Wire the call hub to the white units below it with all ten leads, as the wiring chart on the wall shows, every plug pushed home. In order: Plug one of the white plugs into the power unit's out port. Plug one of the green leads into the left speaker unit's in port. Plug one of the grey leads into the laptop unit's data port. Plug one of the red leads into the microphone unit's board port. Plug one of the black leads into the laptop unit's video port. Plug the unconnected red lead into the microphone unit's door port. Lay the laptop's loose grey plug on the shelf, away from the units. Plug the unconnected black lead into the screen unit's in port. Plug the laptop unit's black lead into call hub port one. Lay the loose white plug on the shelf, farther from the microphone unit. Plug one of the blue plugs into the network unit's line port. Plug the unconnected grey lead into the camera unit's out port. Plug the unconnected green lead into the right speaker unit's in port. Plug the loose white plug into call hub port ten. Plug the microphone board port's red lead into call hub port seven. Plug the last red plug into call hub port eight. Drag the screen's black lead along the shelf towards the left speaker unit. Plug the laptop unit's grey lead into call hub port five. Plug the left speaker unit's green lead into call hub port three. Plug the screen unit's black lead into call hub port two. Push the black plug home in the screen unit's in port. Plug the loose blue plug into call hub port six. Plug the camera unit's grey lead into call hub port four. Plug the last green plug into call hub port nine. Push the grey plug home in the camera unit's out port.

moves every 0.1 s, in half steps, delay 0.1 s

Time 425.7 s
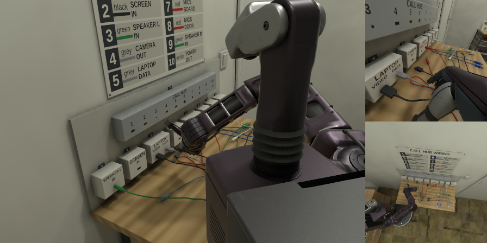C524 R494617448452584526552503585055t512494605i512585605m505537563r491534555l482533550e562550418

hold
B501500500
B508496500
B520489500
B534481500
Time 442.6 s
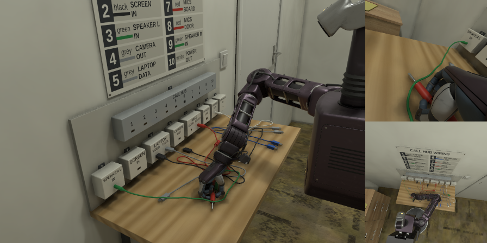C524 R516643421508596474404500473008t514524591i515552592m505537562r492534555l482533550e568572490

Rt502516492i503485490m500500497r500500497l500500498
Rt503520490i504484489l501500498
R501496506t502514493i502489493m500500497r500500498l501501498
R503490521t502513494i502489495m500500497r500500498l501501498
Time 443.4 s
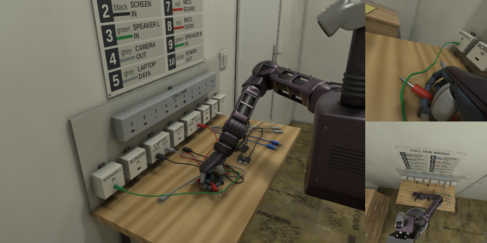C524 R518637429507596472404499473003t514528589i517550591m505537556r492534551l482534546e574566493

R501424502m500500498r500501498l500500498e521434492
R501438497t502509496i501490495r500501498e521462499
R501460497m500501498l500501499e517484503
Rr500501499l500501499e508494503
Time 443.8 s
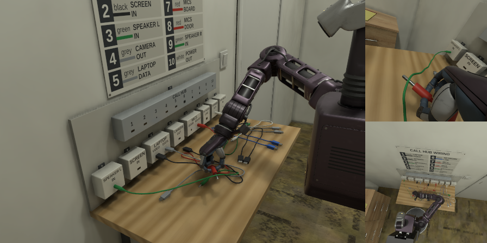C524 R518623430507596473404499473004t514527590i515550591m505537554r492535548l482534544e578553492

R498494496
hold
hold
hold
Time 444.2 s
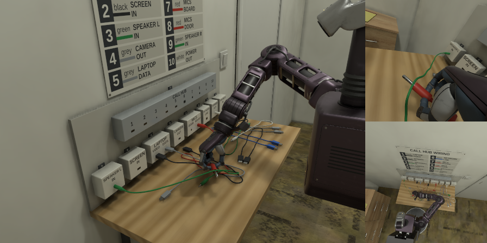C524 R518622430507596473404500473004t514527590i515550592m505538552r492535547l482535543e579552492

hold
R501500497 B500504494
B500510484
B500518472
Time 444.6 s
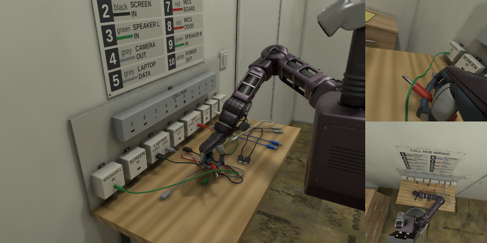C524 R518622430507596472403500474004t514527590i515550592m505538552r492535547l482535543e579552492

B501525460
B501532450
B502538440
B502544432
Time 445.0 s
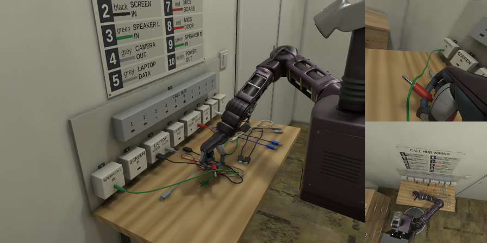C524 R518622430504596472401500483004t514527590i515550592m505538552r492535547l482535543e585552486

B503547425
B503550421
B503552418
B503553416
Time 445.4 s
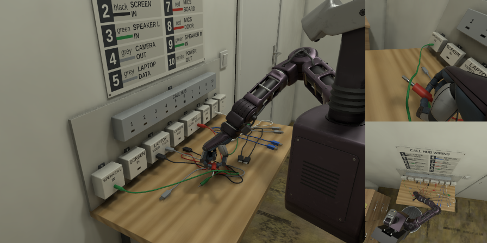C524 R519622431498596472400500507004t514527590i515550592m505538552r492535547l482535543e596552472

B503552417
B503551420
B503548424
B503544430
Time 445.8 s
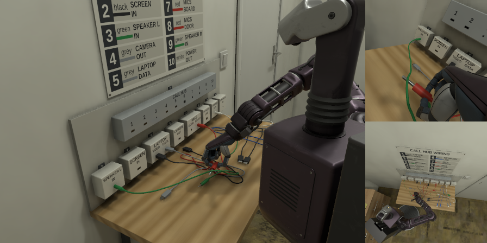C524 R520622432491596473405500530004t514527590i515550592m505538552r492535547l482535543e605552453

B502539438
B501534447
B501528456
B501520468
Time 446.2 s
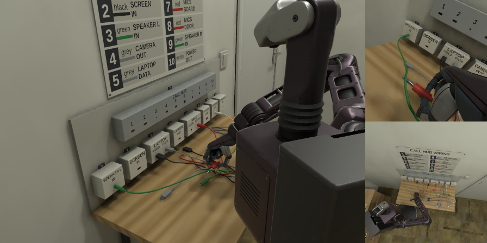C524 R520622433487596475411500546004t514527590i515550592m505538552r492535547l482535543e608552438

B500512480
hold
hold
hold
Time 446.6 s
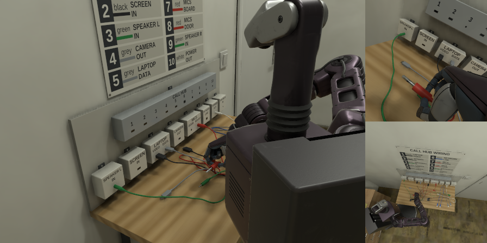C524 R521622433486596476413500550004t514527590i515550592m505538552r492535547l482535543e608552433

hold
hold
Rt502508497i502490494r499501499
hold
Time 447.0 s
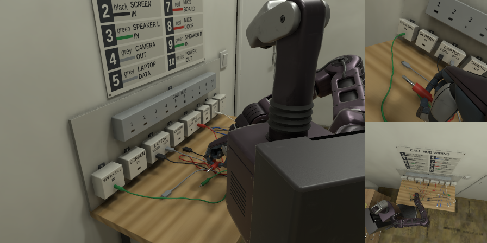C524 R521622433486596475413500550004t514527590i515550592m505538552r492535547l482535543e608552433

R498500501
R497502512500508500500
R496506533498520501500
R494512563498536501500e494520507
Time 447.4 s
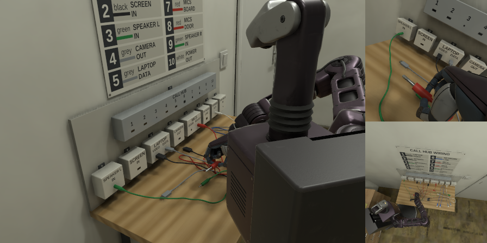C524 R520622435485596476415500553004t514527590i515550591m505538552r491536547l482535543e608552433

R494516594499552503500e487524510
R494520618497566504500t502510496i502489494e480526514
R498518640497582504500t503513494i503487492e475528517
R506514657498594505500t503515492i504485490e462522518
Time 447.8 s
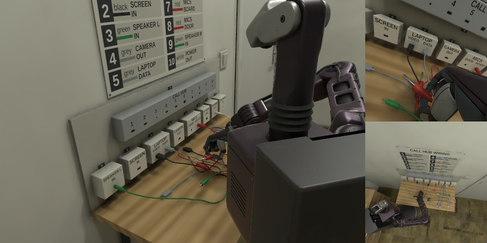C524 R519626455475595481441500580004t515527590i515549591m505538552r491536547l482535543e606557435

R514508664501602506500t503517491i504483488e445514520
R521500652503600505500t502519490i504482487e440508518
R526492629503588505500t503521488i505481485e445510515
R523490595504570505500e454508511
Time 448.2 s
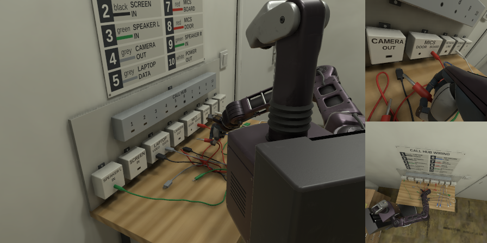C524 R523627487465594501504500600004t515527590i515549591m505538552r491536547l482535543e596560439

R519490564504548503500t503523487i505479485e468506507
R512492534503528501500e478502504
R504496514t502519490i504482488
R501498502502504499500t502514493i503485491m500501499r500501499l500501499
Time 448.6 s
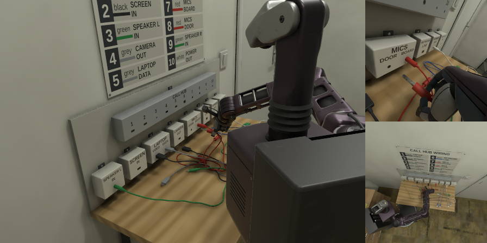C524 R526626499465593513533500594003t515528590i515549591m505538552r491536547l482535543e590561440

Rt501510496i502489494
hold
Rm500499501
hold
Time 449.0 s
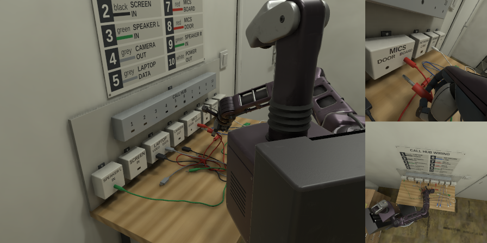C524 R526626499465593513534499594005t515527590i515549592m505539552r491537546l481536542e589561440

hold
R498498496
hold
hold
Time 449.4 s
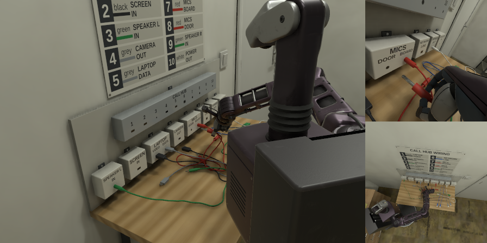C524 R526626499465593513534499594004t515527590i515549592m505538553r491537546l481536542e589561440

hold
hold
hold
hold
hold
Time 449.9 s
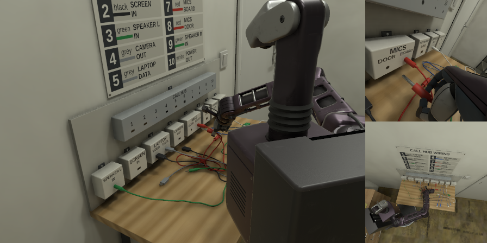C524 R526626499465593513534499594004t515527590i515549592m505538553r491537546l481536542e589561440

hold
hold
hold
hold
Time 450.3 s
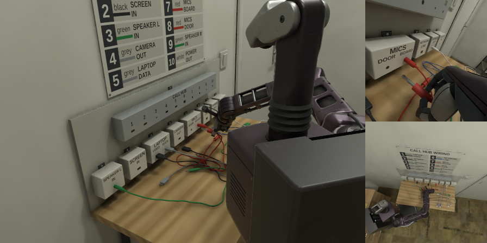C524 R526626499465593513534499594004t515527590i515549592m505538553r491537546l481536542e589561440

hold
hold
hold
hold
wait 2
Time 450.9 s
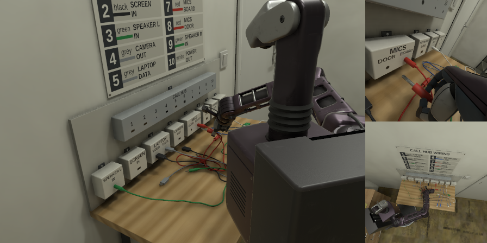C524 R526626499465593513534499594004t515527590i515549592m505538553r491537546l481536542e589561440

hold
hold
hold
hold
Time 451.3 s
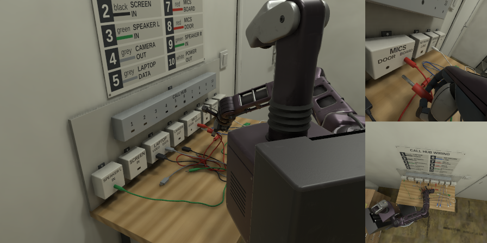C524 R526626499465593513534499594004t515527590i515549592m505538553r491537546l481536542e589561440

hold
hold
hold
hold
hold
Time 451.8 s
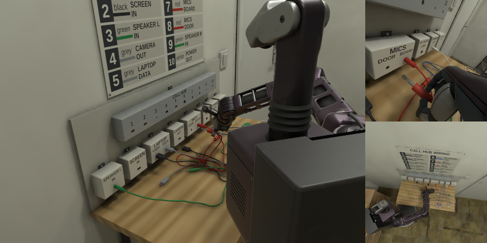C524 R526626499465593513534499594004t515527590i515549592m505538553r491537546l481536542e589561440

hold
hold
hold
R488502503497504495500
R479506508495508489500
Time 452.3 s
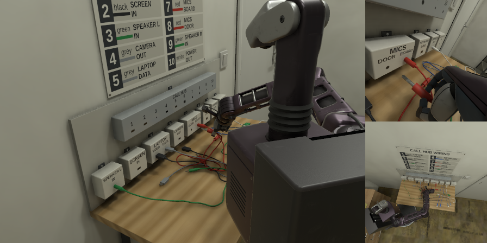C524 R526626499465593513534499594004t515527590i515549592m505538553r491537546l481536542e589561440

R468510513492514484500
R463510515491516482500
R463506515494510487500t502513494i503488492r500499501l501499501
R469502515499504494500t501512494i502488493e459530502
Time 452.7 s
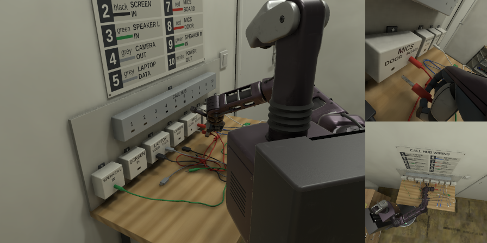C524 R520628502477597510542501591004t515527590i515549592m505538553r491537546l481536542e577563441

R482500509501502497500t502513494
Rt502511495i502489493
hold
hold
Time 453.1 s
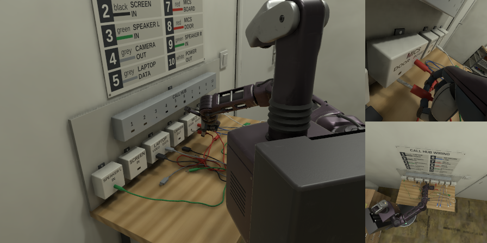C524 R517628504478597510543500590004t514527590i517549592m505538553r491536547l482535543e571566441

hold
hold
hold
R495498503500506500500
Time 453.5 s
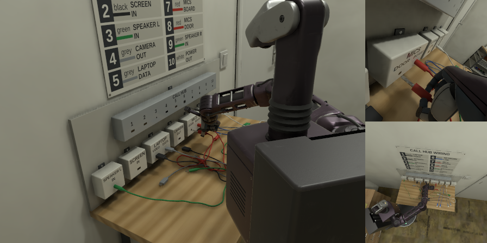C524 R517628504478597510543500590004t515527590i515549591m505538553r491536547l482535543e571566441

R490498507500510500500
R484500508
R485500505
R490498502
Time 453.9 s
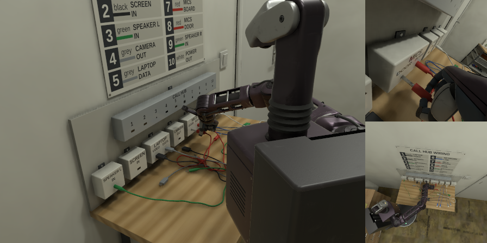C524 R515628506479597511547500588004t515527590i515549591m505538553r491536547l482535543e568567441

hold
hold
hold
hold
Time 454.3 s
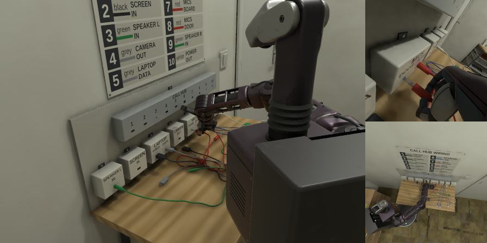C524 R515628506479597511547500588004t515527590i515549591m505538553r491536547l482535543e566568441

hold
hold
hold
hold
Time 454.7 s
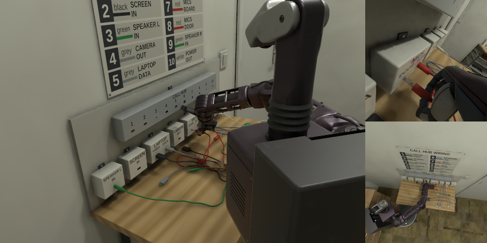C524 R515628506479597511547500588004t515527590i515549591m505538553r491536547l482535543e566568441

R498502501503496507500
R496502506506492513500
R493502508506492513500
R489500510504494509500
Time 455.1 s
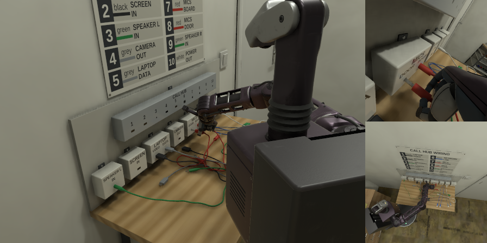C524 R514629507473595513544501590004t515527590i515549591m505538553r491536547l482535543e568568441

R484500508503498505500
R477500509501502502500t503514493i503487492
R473500508t504517492i503486491
R472502511499502498500t505519490i504484489
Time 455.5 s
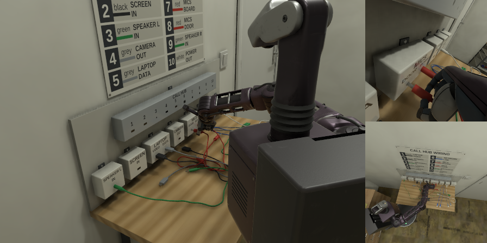C524 R512629509470594514544501590004t513527590i515548591m505538553r491536547l482535543e567570441

R472500511500502500500t505521489i504482488
R468500513498502501500t505523487i504480486
R470502512t506523486i505480485
Rt507523486
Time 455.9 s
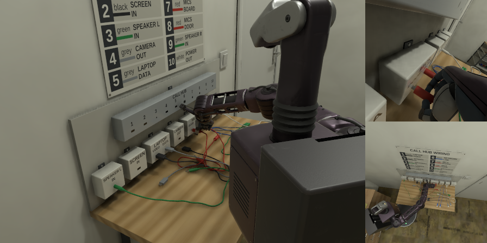C524 R510628510470594514546501589003t511527589i515548591m505538553r491536547l482535543e562572440

hold
hold
hold
hold
